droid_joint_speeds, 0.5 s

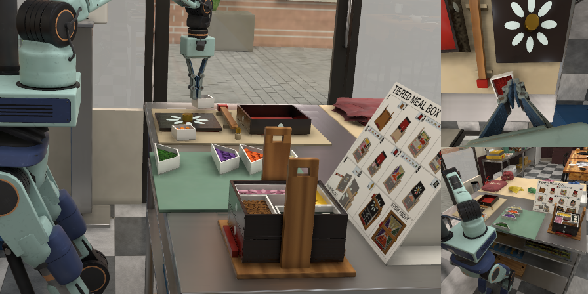R joints -56 67 -10 47 10 66 -58, 447 537 76, 0 1 -100, -96 -28 -1, 2. Torso joints 378. Base. Camera 185 -1769 578, 14 95 -28, 99 -14 5

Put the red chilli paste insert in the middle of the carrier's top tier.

[0.05, -0.57, -0.10, 0.92, 0.05, -0.32, 0.07, 1.00, 0.000, 0.000, 0.000, 0.000]
